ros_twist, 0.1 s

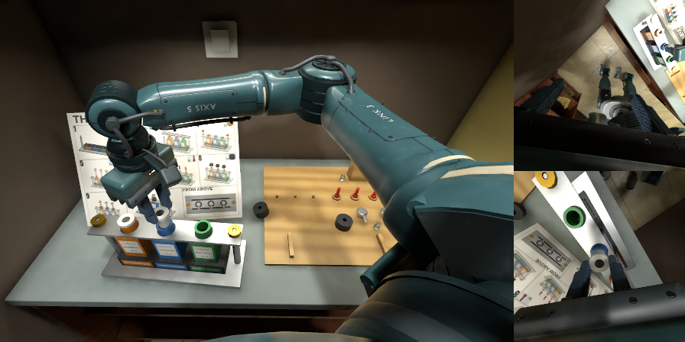R 447 -65 191, 0 0 -100, -52 86 0, 30. L 331 253 542, 0 0 -100, 0 -100 0, 110. Base. Head -35 41. Camera 98 -48 549, 61 -43 -66, -58 -82 0

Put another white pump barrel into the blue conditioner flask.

right_twist: {linear: {x: 0.008, y: -0.006, z: -0.020}, angular: {x: 0.00, y: 0.00, z: 0.00}}
right_gripper: {position: 0.025}
left_twist: {linear: {x: 0.000, y: 0.000, z: 0.000}, angular: {x: 0.00, y: 0.00, z: 0.00}}
left_gripper: {position: 0.110}
cmd_vel: {linear: {x: 0.000, y: 0.000}, angular: {z: 0.00}}
head: {pan: 0.00, tilt: 0.00}
